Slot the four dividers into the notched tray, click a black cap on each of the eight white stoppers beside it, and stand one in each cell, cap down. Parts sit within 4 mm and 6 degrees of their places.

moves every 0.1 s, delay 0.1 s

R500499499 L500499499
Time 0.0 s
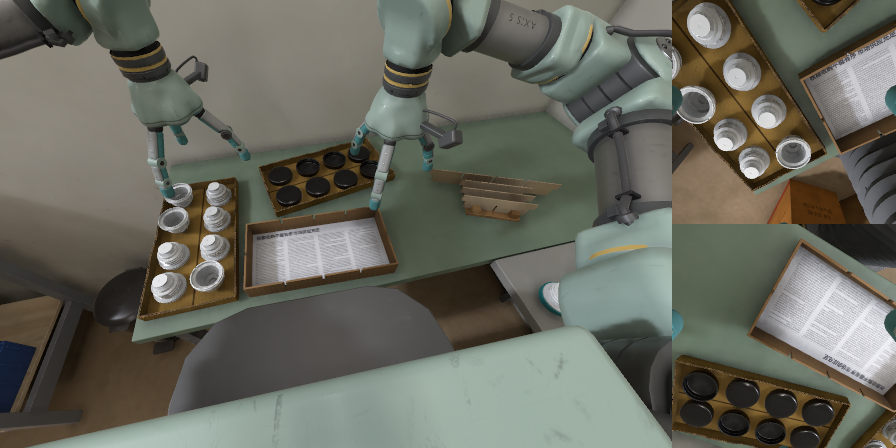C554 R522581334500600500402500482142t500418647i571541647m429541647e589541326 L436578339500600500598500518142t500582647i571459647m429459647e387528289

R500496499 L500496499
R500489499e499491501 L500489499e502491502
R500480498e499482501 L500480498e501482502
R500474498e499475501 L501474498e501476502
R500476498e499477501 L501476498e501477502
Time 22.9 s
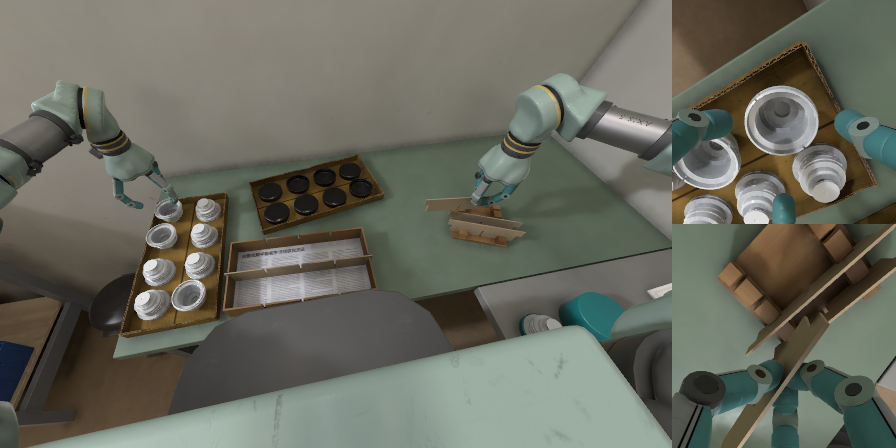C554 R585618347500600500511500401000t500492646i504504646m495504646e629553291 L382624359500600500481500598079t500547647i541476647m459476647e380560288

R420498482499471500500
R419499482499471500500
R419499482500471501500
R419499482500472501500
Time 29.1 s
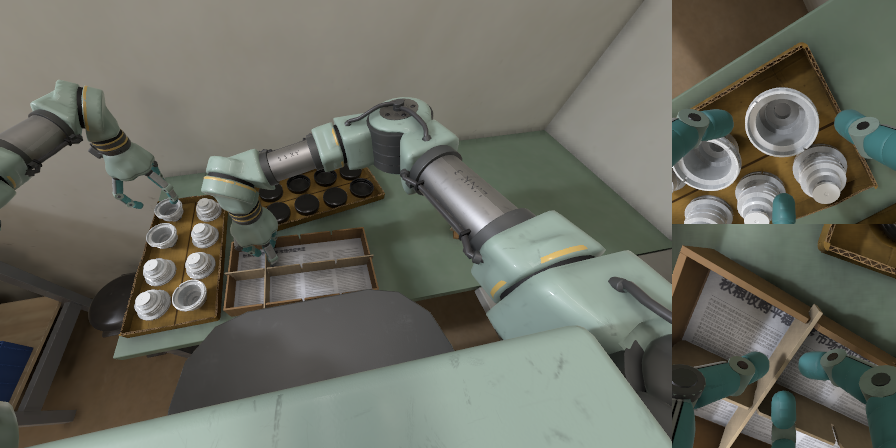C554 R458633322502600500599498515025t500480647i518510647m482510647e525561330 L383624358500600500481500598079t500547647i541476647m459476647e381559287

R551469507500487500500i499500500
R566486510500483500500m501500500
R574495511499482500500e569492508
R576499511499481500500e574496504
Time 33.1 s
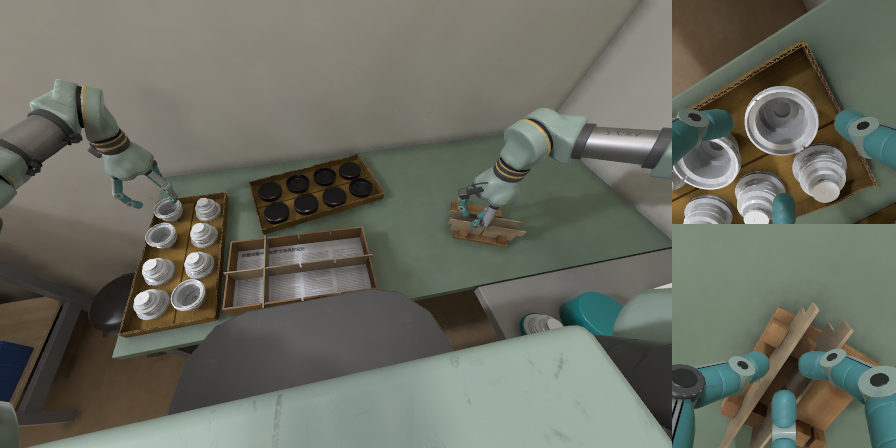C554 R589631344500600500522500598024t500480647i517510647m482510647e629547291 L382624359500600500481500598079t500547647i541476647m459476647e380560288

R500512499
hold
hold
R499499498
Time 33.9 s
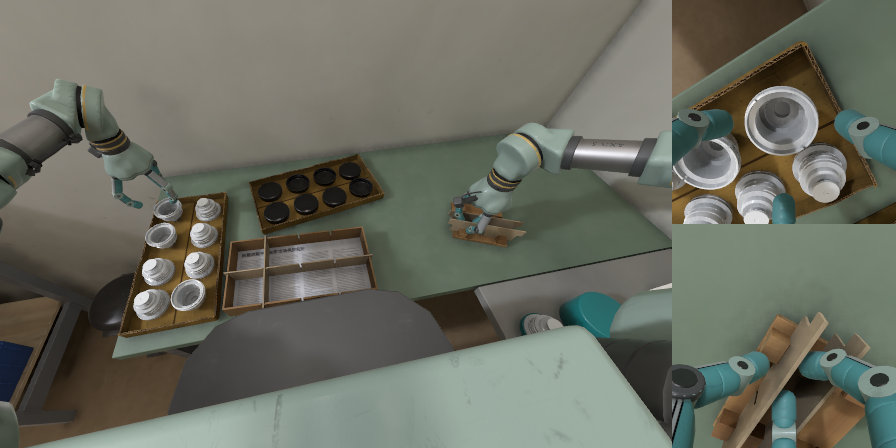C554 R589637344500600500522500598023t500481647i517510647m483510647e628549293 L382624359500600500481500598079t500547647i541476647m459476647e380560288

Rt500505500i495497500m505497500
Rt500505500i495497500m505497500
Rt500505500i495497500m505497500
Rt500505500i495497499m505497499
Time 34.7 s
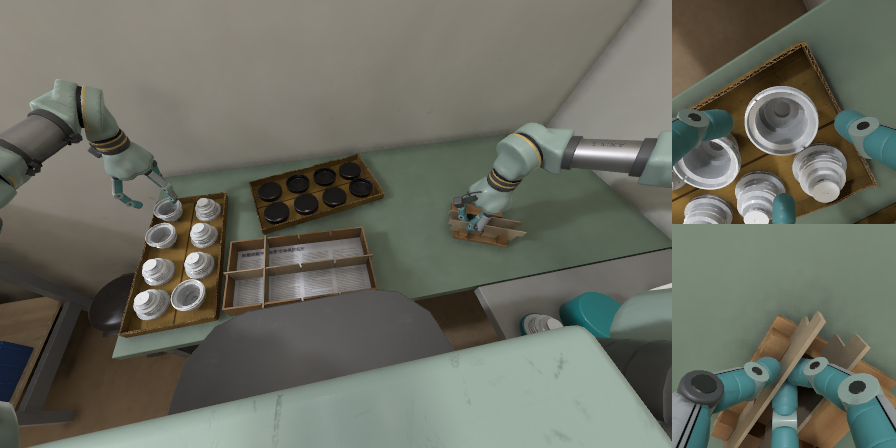C554 R589637344500600500522500598004t500488647i507505648m492505647e628549293 L382624359500600500481500598079t500547647i541476647m459476647e380560288

Rt500524487i476485479m526485479
Rt500534476i465479461m537479461
Rt500535473i463478457m538477457
hold
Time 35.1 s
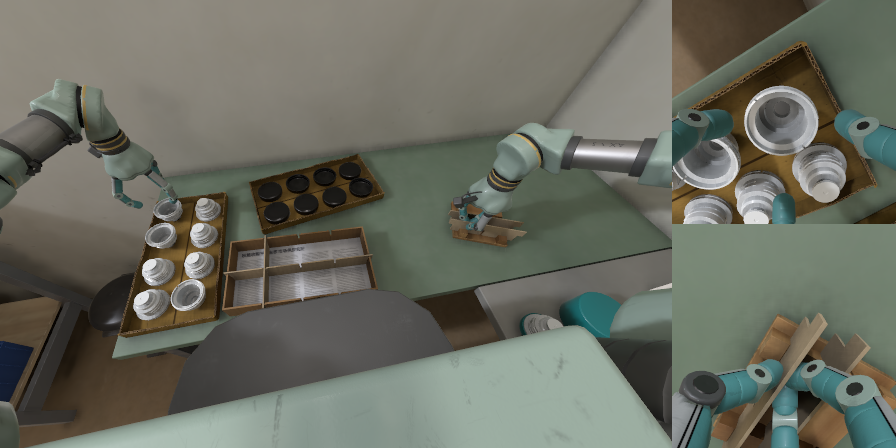C554 R589637344500600500522500598000t500492646i504504645m495504645e628549293 L382624359500600500481500598079t500547647i541476647m459476647e380560288

R500496499t500533474
R500484499m537477458
R498469499500501499500
R490452498500503499500i464477458
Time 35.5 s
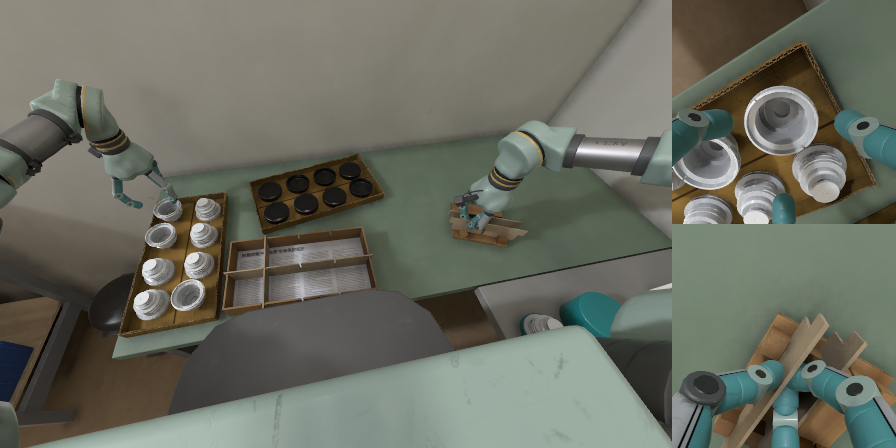C554 R589634344500600500522500598000t500492646i504504645m495504645e628548292 L382624359500600500481500598079t500547647i541476647m459476647e380560288

R479444495500506500500
R459453492500512500500
R442470489500518500500e479483528
R429486487500522500500e470486539
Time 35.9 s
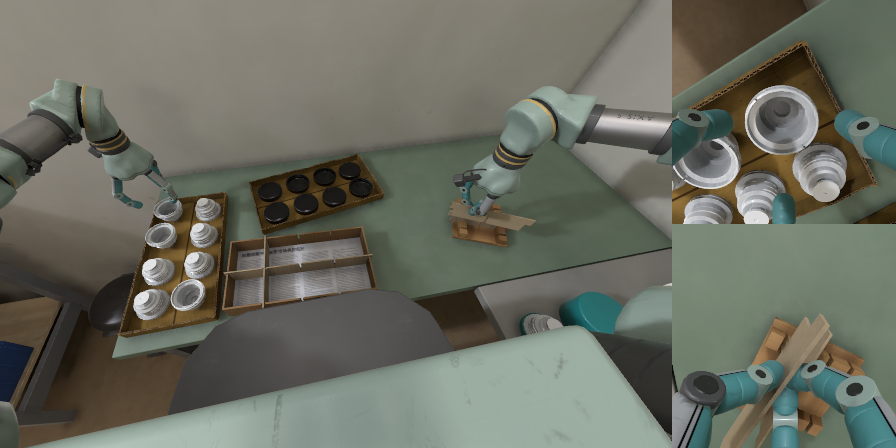C554 R581619343500600500531500595000t500492646i504504645m495504645e628543292 L382624359500600500481500598079t500547647i541476647m459476647e380560288

R424495485500524500500
R422498485500524500500
R423499484500524501500
R423498484500524501500
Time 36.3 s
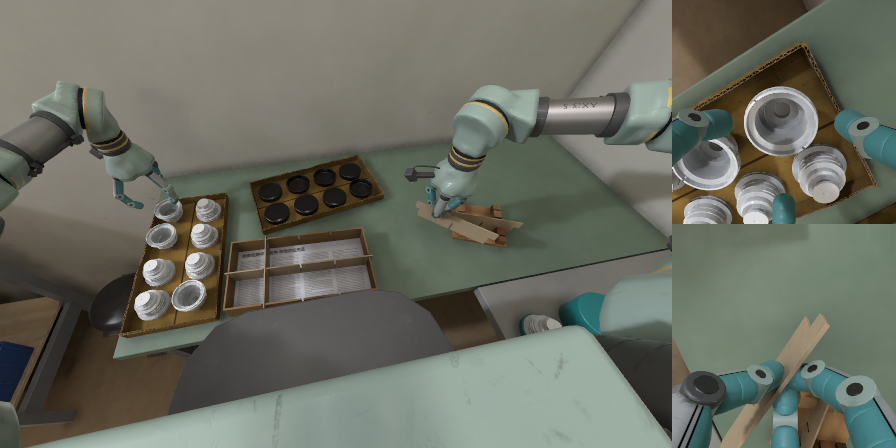C554 R553618338501600500557499582000t500492646i504504645m495504645e614540309 L382624359500600500481500598079t500547647i541476647m459476647e381560288

R423499484500525501500
R422499484500525501500
R422499485500525501500
R422499485500524501500
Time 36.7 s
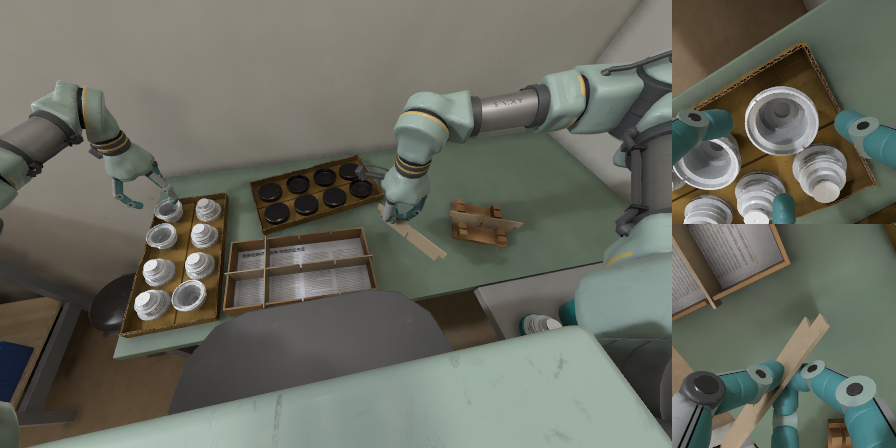C554 R528618334501600500577499563000t500492646i504504645m495504645e595541323 L382624358500600500481500598079t500547647i541476647m459476647e381560287

R423499485500524501500
R423499484500524501500
R423499484500524501500
R424500485500524501500
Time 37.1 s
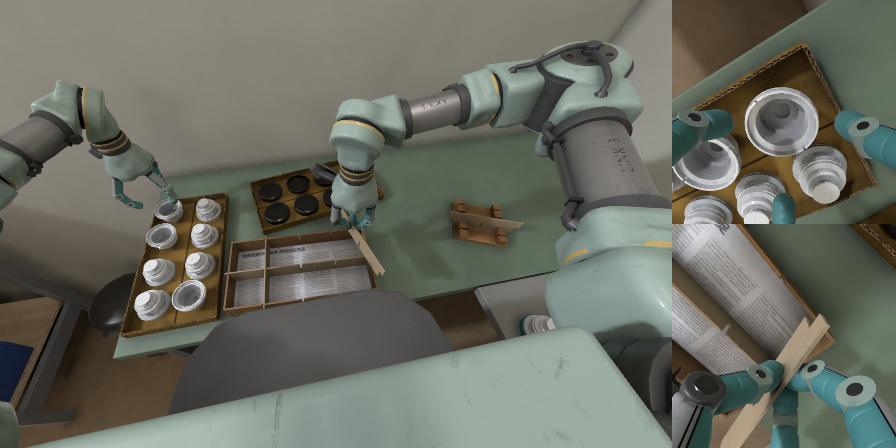C554 R502618329501600500592500540000t500492646i504504645m495504645e571544332 L382624358500600500481500598079t500547647i541476647m459476647e381560287

R427502486500524501500
R439509487500520501500
R455515490500515501500
R474513493
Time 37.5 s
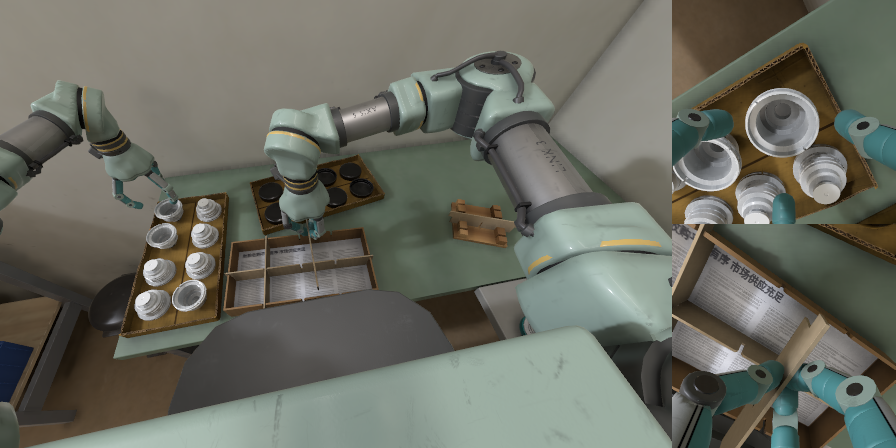C554 R481620325500600500598500517000t500492646i504504645m495504645e550549334 L383625358500600500481500598079t500547647i541476647m459476647e381560287

R489507497501504501500
hold
hold
hold
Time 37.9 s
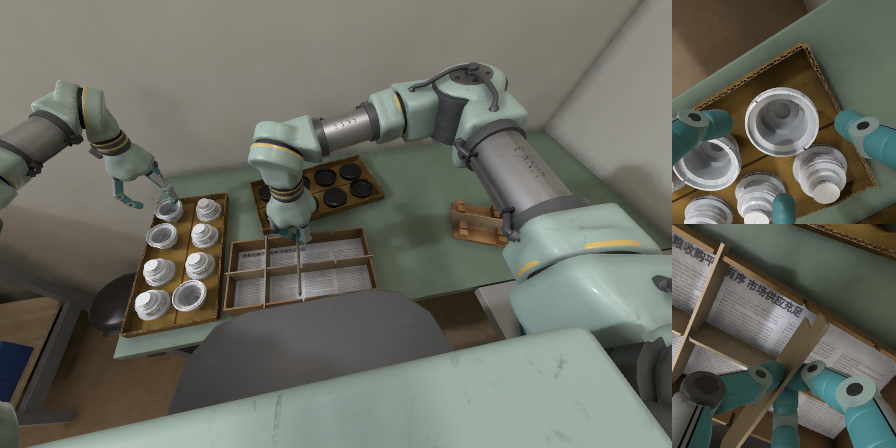C554 R478622325500600500599500514000t500492646i504504645m495504645e546551334 L383624358500600500481500598079t500547647i541476647m459476647e381560287

hold
hold
hold
R503499499
hold
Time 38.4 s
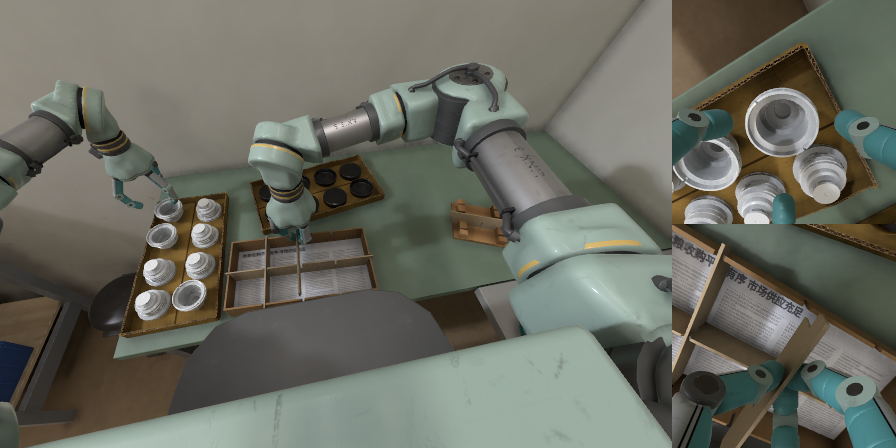C554 R478622325500600500599500514000t500492646i504504645m495504645e547551334 L382624358500600500481500598079t500547647i541476647m459476647e381560287

hold
hold
hold
R500506500499499499500
R499513500
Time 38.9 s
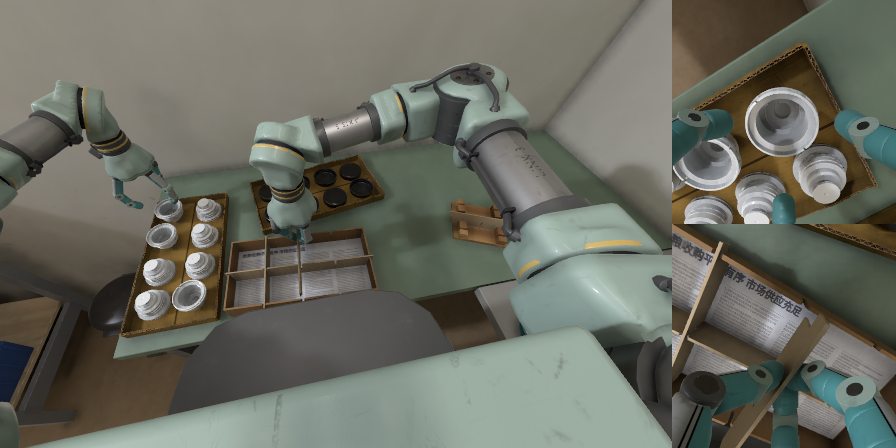C554 R478623325500600500599500514000t500492646i504504645m495504645e547551334 L382624358500600500481500598079t500547647i541476647m459476647e381560287

R500519500499499499500
R500520500
R501521500
R501521499
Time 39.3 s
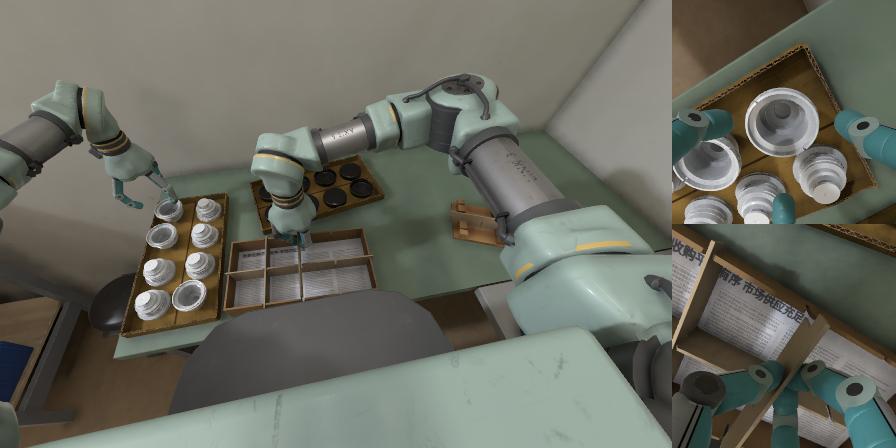C554 R478630325501600499599499515000t500492646i504504645m495504645e545555334 L382624358500600500481500598079t500547647i541476647m459476647e381560287

R501520499
R501520499
R501519499
R501518499
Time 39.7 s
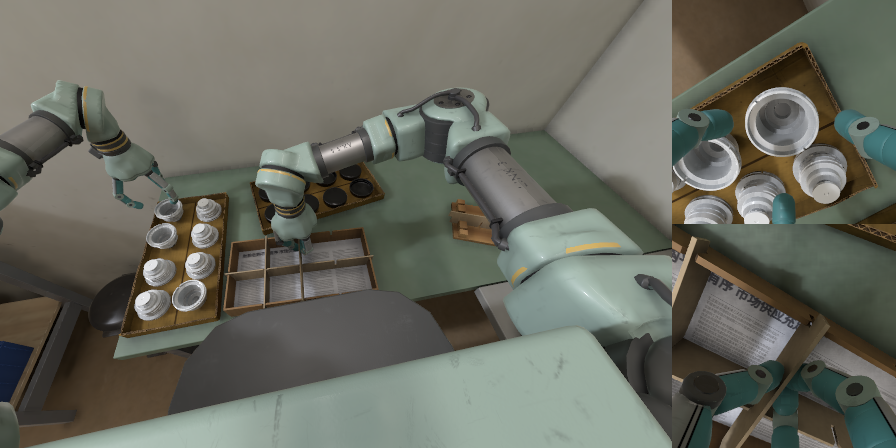C554 R478636325501600499599499515000t500492646i504504645m495504645e545559334 L383624358500600500481500598079t500547647i541476647m459476647e381560287

R501513499
hold
R502502499
hold
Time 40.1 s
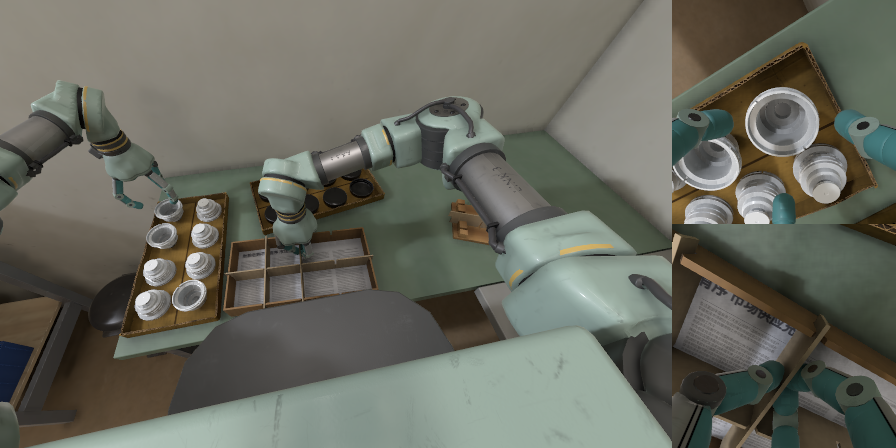C554 R477639325501600499599499515000t500492645i504505645m495504645e545562334 L382624358500600500481500598079t500547647i541476647m459476647e381560288

hold
Rt500518489i479486483m522486483
Rt500500501i499500500m501500500
Rt500499500i501501500m499501500
Rt500498500i502501500m498501500
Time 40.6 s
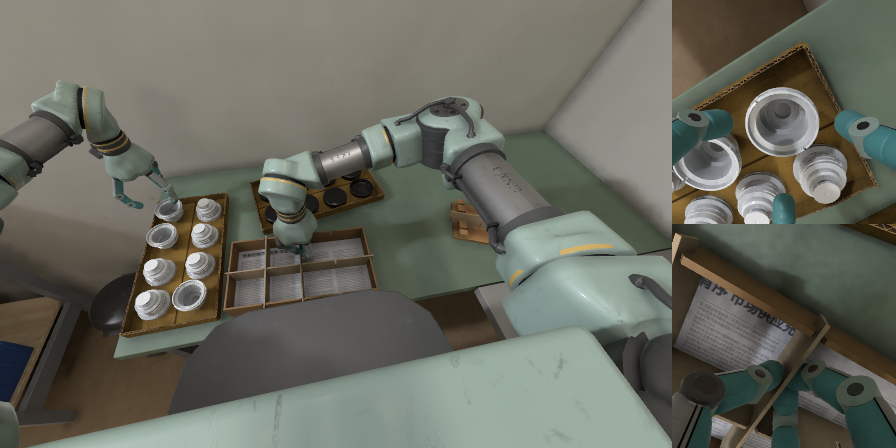C554 R477639325500600499599500515000t500491646i505505646m494505646e545562334 L382624359500600500481500598079t500547647i541476647m459476647e381560288

Rt500497499i502501499m498501499
Rt500492500i508503500m493503500
Rt500488500i510504500m491504500
Rt500493501i509503501
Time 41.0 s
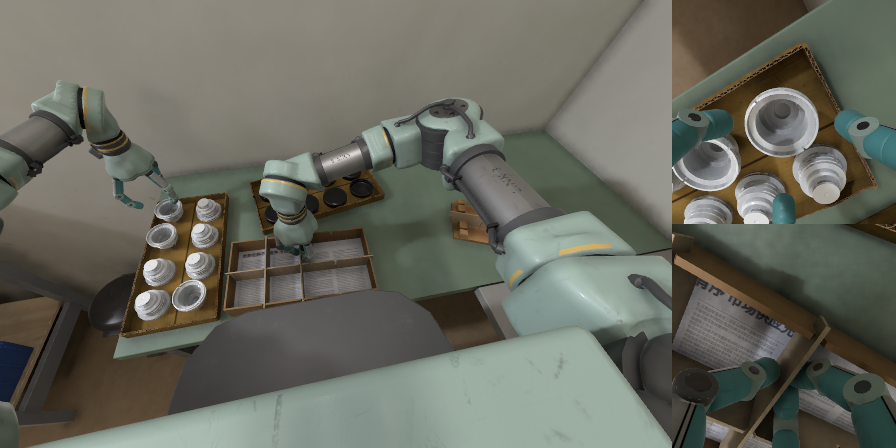C554 R478640325501600499599499515008t500487646i508507646m491507646e545563333 L383625358500600500481500598079t500547647i541476647m459476647e381560287

hold
hold
R501491499i503501501
R501476499
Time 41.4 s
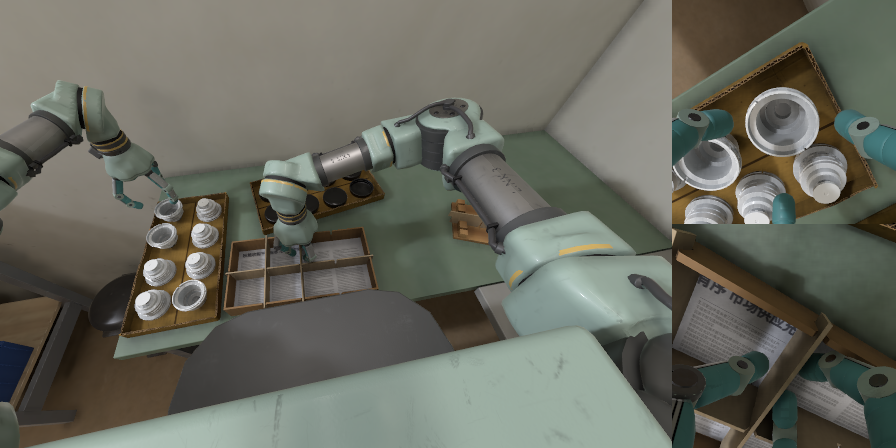C554 R478640325501600499599499515023t500479647i516510646m483511646e545563334 L382624358500600500481500598079t500547647i541476647m459476647e381560287

R507462501500498500500i502500500
R519452504500494500500
R537457508500489500500i499500500
R557471512500484500500
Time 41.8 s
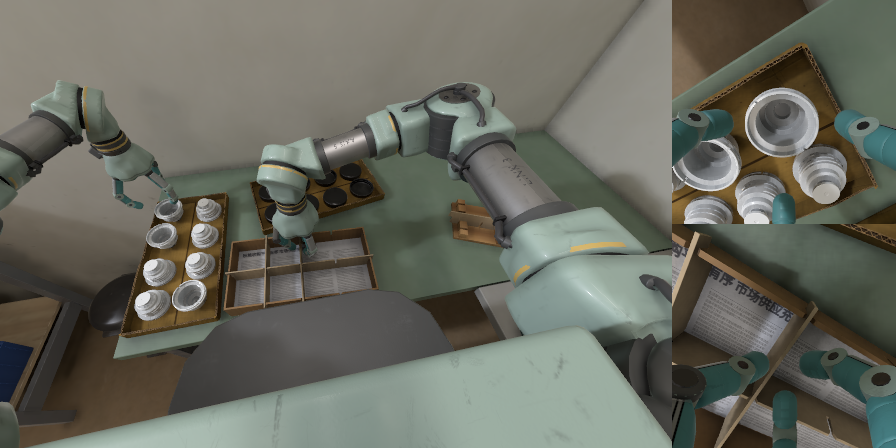C554 R479631326501600499599499517025t500479647i518510647m483511646e547556334 L383625358500600500481500598079t500547647i541476647m459476647e381560287

R570487514500480500500
R577496516500478500500
R578499517500477500500
R579499517500477500500
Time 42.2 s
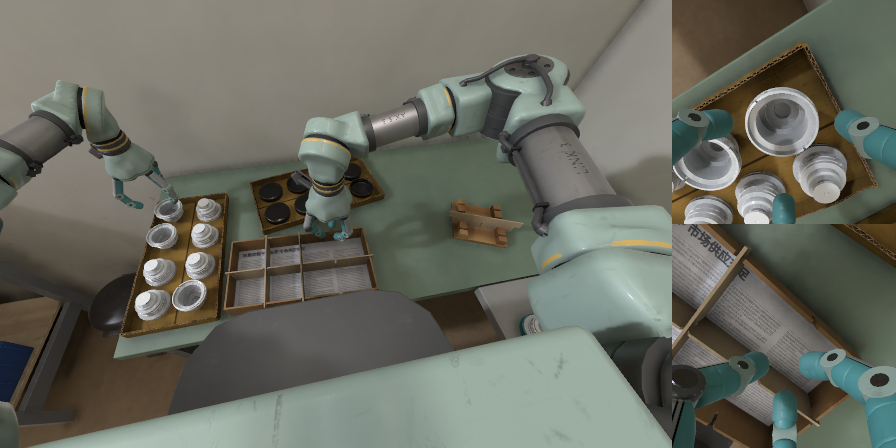C554 R502624331500600500592500540025t500479647i518511647m483511646e573547332 L382624358500600500481500598079t500547647i541476647m459476647e381560287

R578499516500476500500
R578499516500476500500
R578500517500476500500
R578500517500477500500
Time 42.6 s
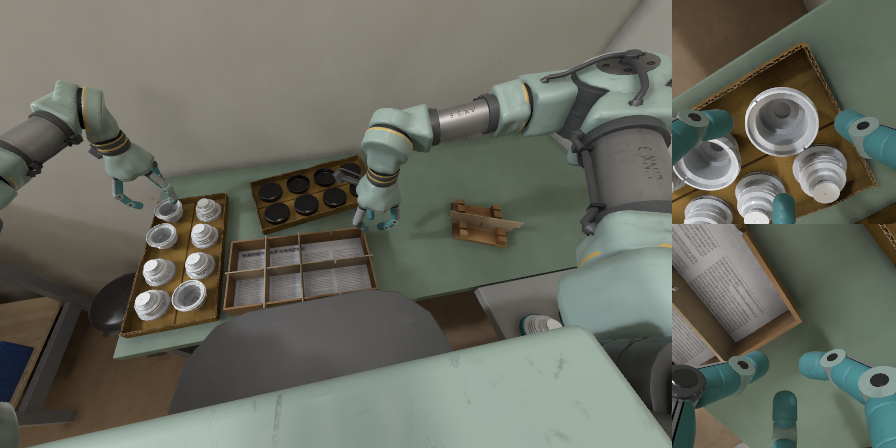C554 R525624336500600500580500560025t500479647i517511647m483511646e591544325 L382624358500600500481500598079t500547647i541476647m459476647e381560287

R579500517500477499500
R578499517500477499500
R578499517500476499500
R578500516500476500500
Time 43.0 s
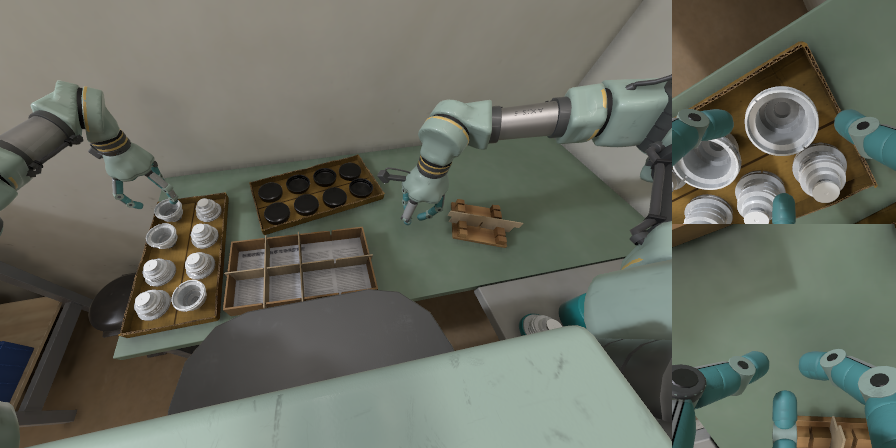C554 R550624342500600500562500579025t500479647i517511647m483511646e610542312 L382624358500600500481500598079t500547647i541476647m459476647e380560287

R577500516500476500500
R576500516500477500500
R569499514500479499500
R557499512500483499500
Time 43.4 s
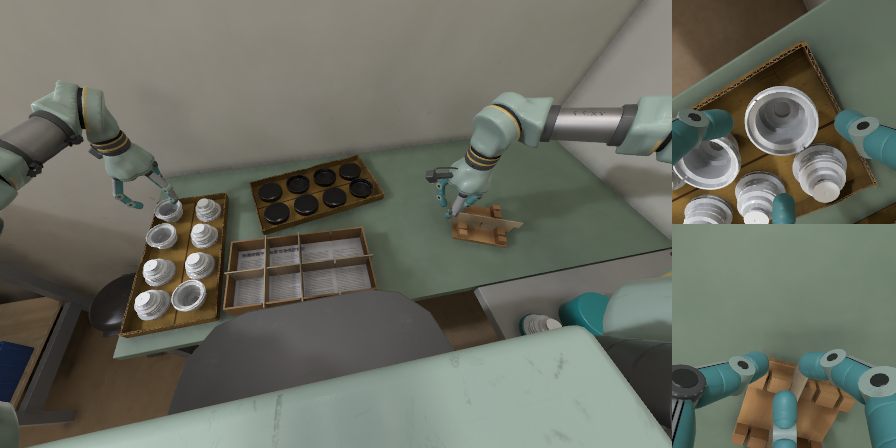C554 R575625348499600500539500592025t500479647i517511647m483511646e623543300 L382624359500600500481500598079t500547647i541476647m459476647e380560288

R539499508501488499500
hold
R508498501
hold
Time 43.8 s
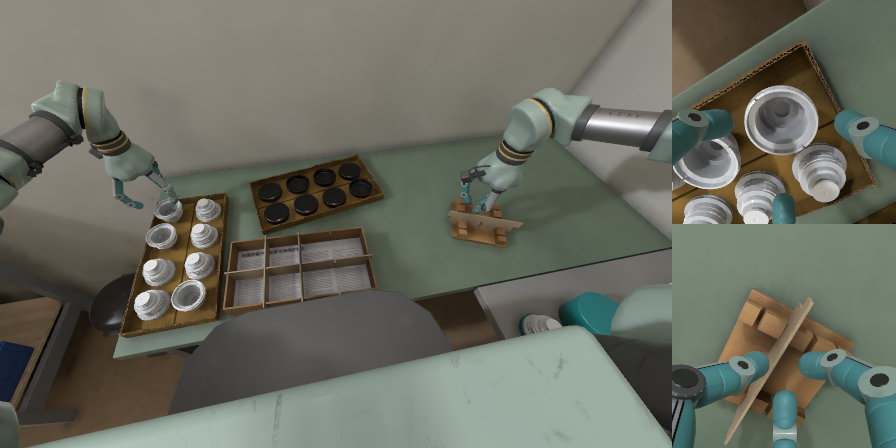C554 R591625351500600500524500597025t500479647i517511647m483511646e627544294 L382624359500600500481500598079t500547647i541476647m459476647e380560288

R500498499500499500500
hold
hold
hold
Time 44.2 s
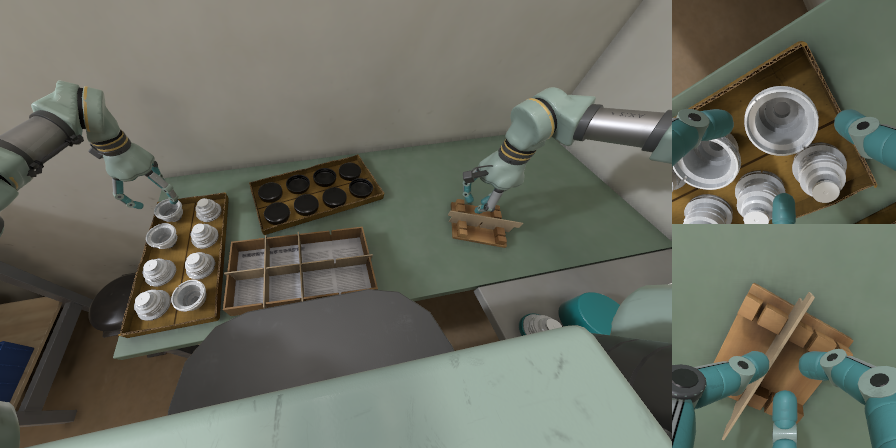C554 R592625352500600500523500597025t500479647i517511647m483511646e627544294 L382624359500600500481500598079t500547647i541476647m459476647e380560288

hold
hold
R498498499
R497498499
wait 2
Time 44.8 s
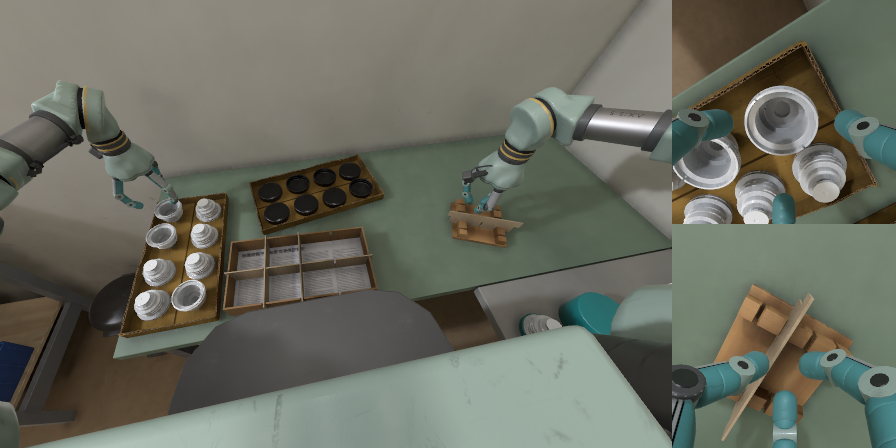C554 R591625352500600500523500597025t500479647i517511647m483511646e627544294 L382624359500600500481500598079t500547647i541476647m459476647e380560288

hold
hold
R500508498 L500507498
R499517498 L499516497
R499525498 L499525496
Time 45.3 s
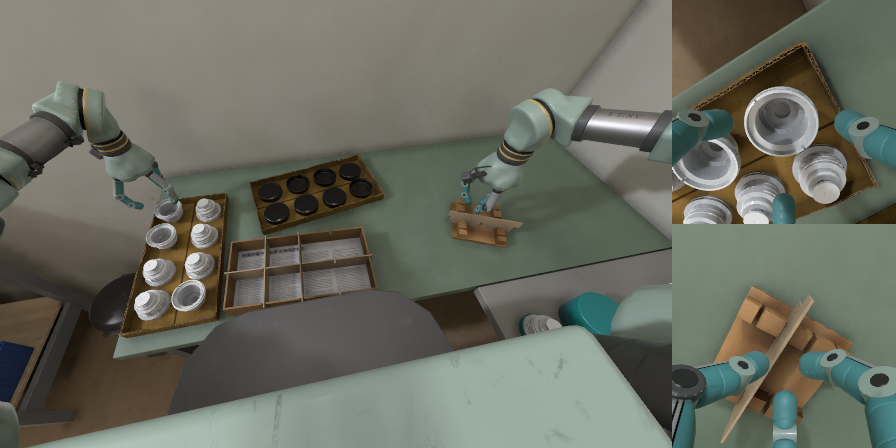C554 R591627352500600500522500597025t500479647i517511647m483511646e627545295 L382626358500600500481500598079t500547647i541476647m459476647e380561288

R499526498 L499528497
R500524498 L499525498
R500520498 L500520498
R500512499 L500512498
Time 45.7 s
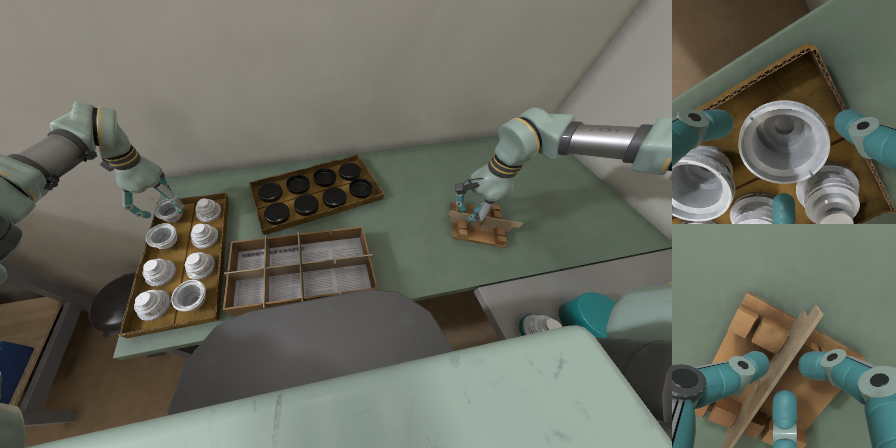C554 R591636351500600500522500597025t500479647i517511647m483511646e626548296 L382635358500600500481500598079t500547647i541476647m459476647e381566287

hold
hold
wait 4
L500497497
hold
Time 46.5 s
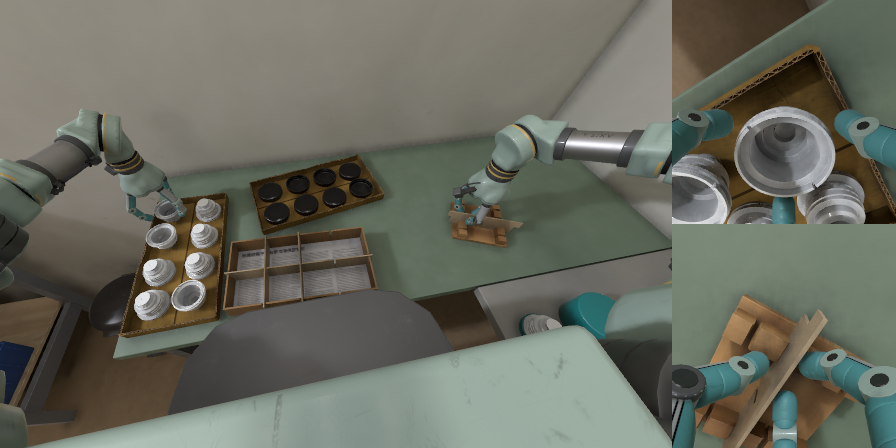C554 R591637352500600500522500597025t500479647i517511647m483511646e625549297 L382637358500600500481500598079t500547647i541476647m459476647e382567288

hold
hold
hold
Rt500506500i495497500m503497501 Lt500491500i493504500m507504500
Lt500496500i495503500m505503500
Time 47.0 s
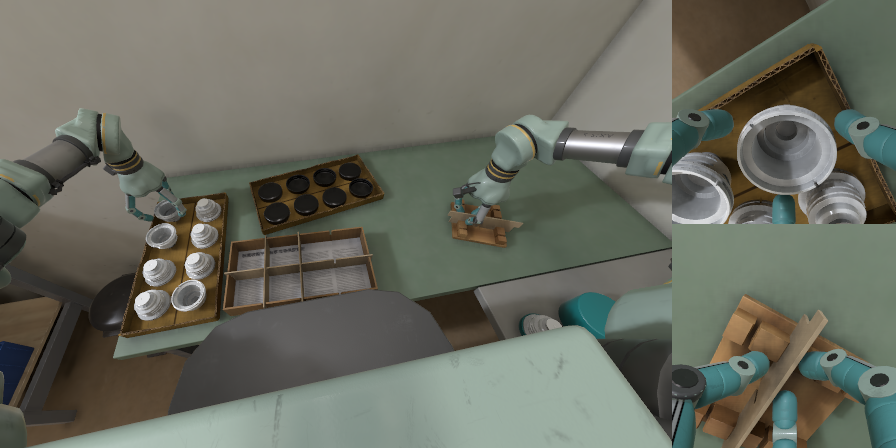C554 R591637351500600500522500597024t500480647i517510647m483511646e625549297 L382636358500600500481500598078t500547647i541476647m459476647e381567287

Rt500506499i495497499m504497500 Lt500483497i479512495m521512495
Rt500506500i495497500m505497500 Lt500495500i496503500m504503500
Rt500505500i495497500m505497500 Lt500494499i493504499m507504499
Rt500505500i496497500m505497500 Lt500479494i475514491m525514491
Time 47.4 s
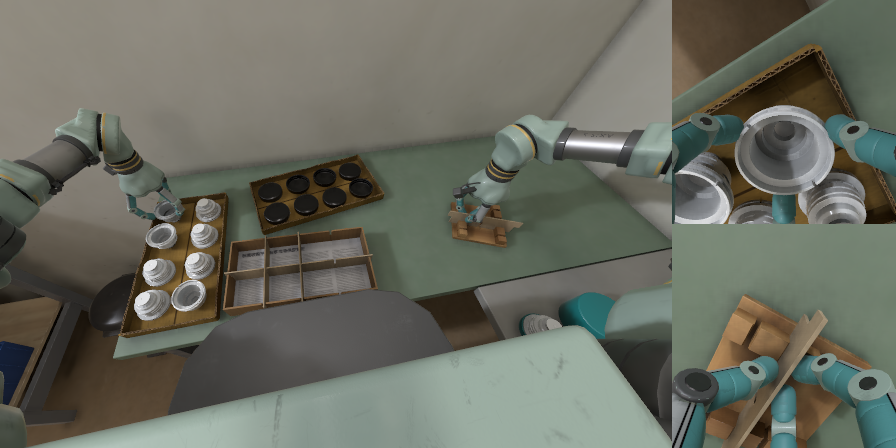C554 R591637351500600500522500597010t500488647i511507647m488507647e625549297 L382636358500600500481500598064t500540647i535480646m465480646e381567287

Rt500502500i495497500m506497500 Lt500466486i460523478m540523478
Rt500500499i495496499m501499499 Lt500464484i458524474m542524474
Rt500503499i498498499m502498499 Lt500467487i461523478m540523478
Rt500517491i483489487m518489487 Lt500470488i463522480m537522480
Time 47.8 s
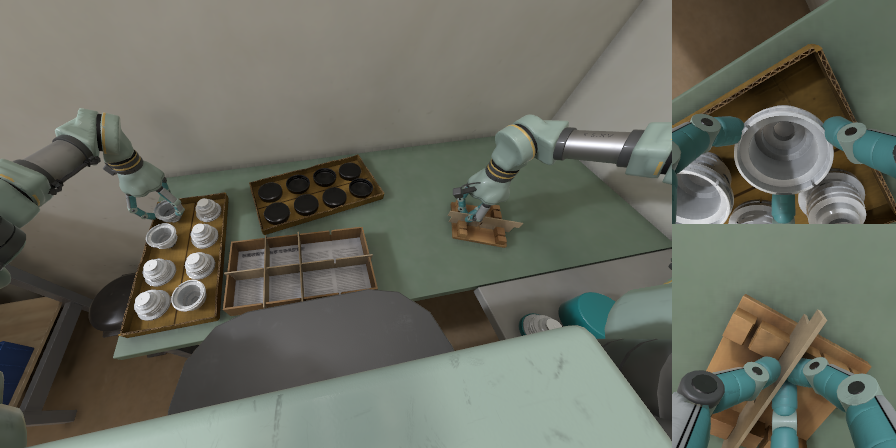C554 R591637352500600500522500597004t500488647i507505648m491505647e625549297 L382636358500600500481500598061t500538646i533480646m467480646e381567287

Rt500529481i470482472m532481472 Lt500472489i465521481m536521481
Rt500536471i463477457m538477458 Lt500472490i466521483m535521483
Ri464477458m536477459 Lt500473490m534520483
Rt500533473i463477458m536477458
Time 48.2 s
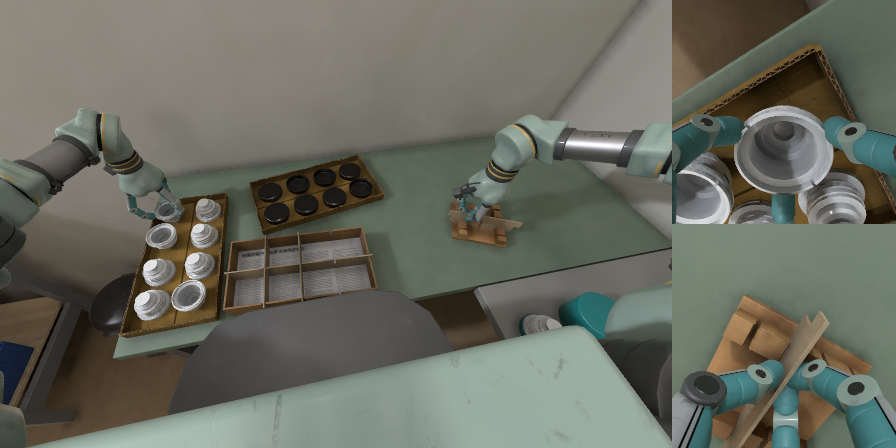C554 R591637351500600500522500597000t500492646i505505645m495505645e625549297 L382636358500600500481500598061t500538646i533480646m467480646e381567287

R499492499m536477459 Li466520483
R499479499t500533474
R496462498500502500500e500483498
R489447496500505500500
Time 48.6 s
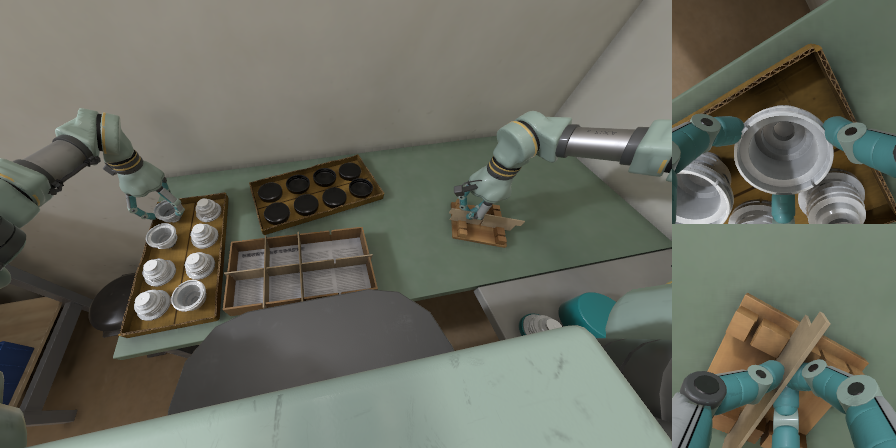C554 R591634351500600500522500597000t500492646i505505645m495505645e626548296 L382636358500600500481500598061t500538646i533480646m467480646e381567287

R474447492500510499500
R454460487500517499500
R439477483500522500500
R430490481499526500500
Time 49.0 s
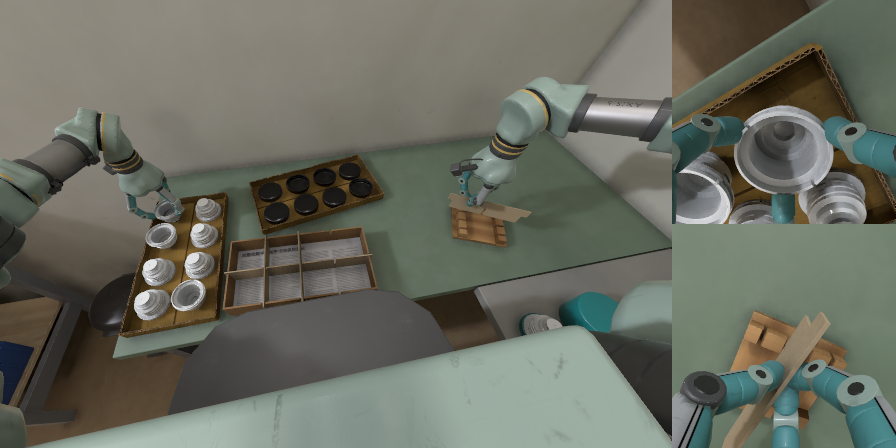C554 R578618349500600501538499592000t500492646i505505645m495505645e624540298 L382636358500600500481500598061t500538646i533480646m467480646e381567287

R428496480499527500500
R427498479500527500500
R426498479500528501500
R426498479500528501500
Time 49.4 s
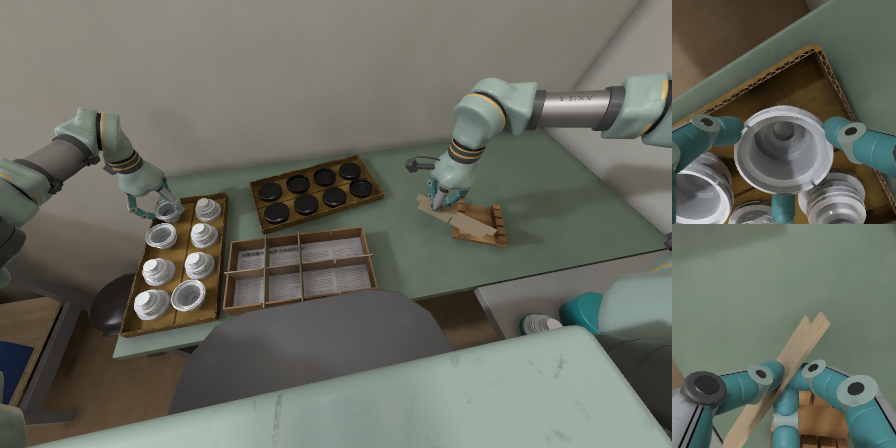C554 R558617343501600500561499579000t500492646i505505645m495505645e617539306 L382636358500600500481500598061t500538646i533480646m467480646e381567287

R426499479500528501500
R427499479500528501500
R427499479500528501500e442504536
R427499479500528501500
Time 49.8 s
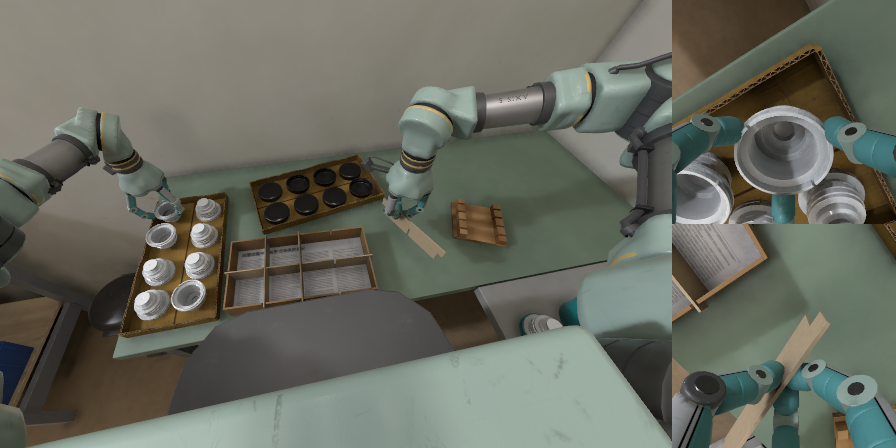C554 R534617337501600500583500556000t500492646i505505645m495505645e602540319 L382636358500600500481500598061t500538646i533480646m467480646e381567287

R427500480500528500500
R428501480500528500500
R436505482500525501500
R449512485501519501500
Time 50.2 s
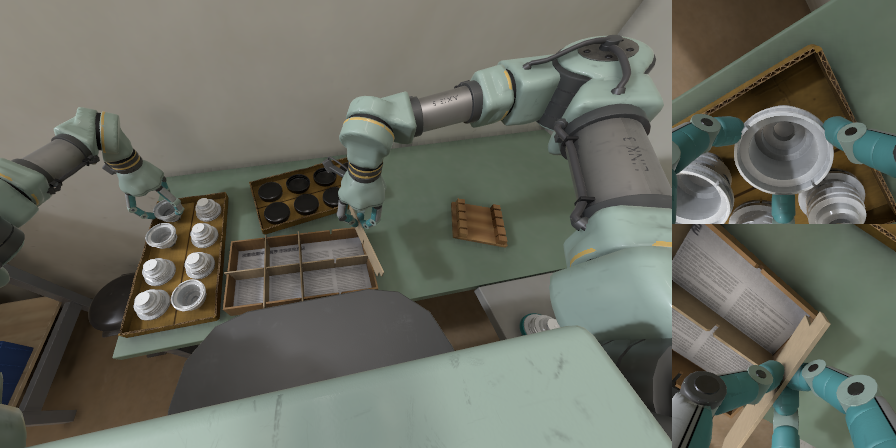C554 R507618330501600500597499525000t500492646i505505645m495505645e575543331 L382636357500600500481500598061t500538646i533480646m467480646e382566287

R467514489501513501500
R483511494
hold
hold
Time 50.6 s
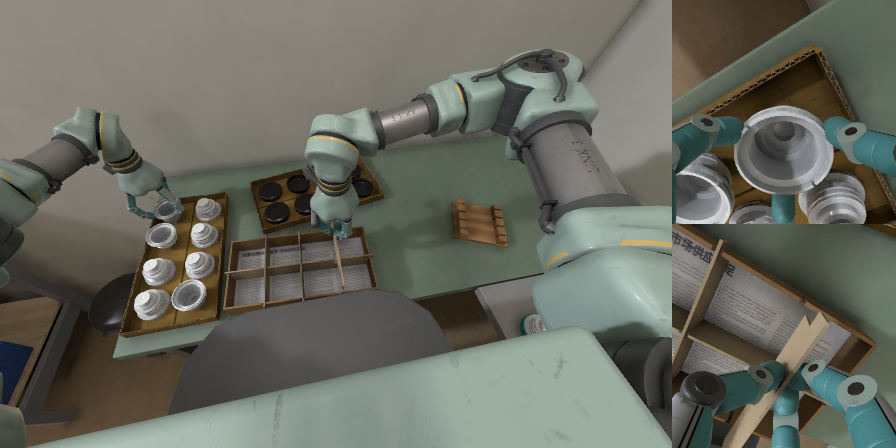C554 R499622328500600500599500514000t500492646i505505645m495505645e567546333 L382636357500600500481500598061t500538646i533480646m467480646e382566287

hold
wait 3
R502499499
R503499499
hold
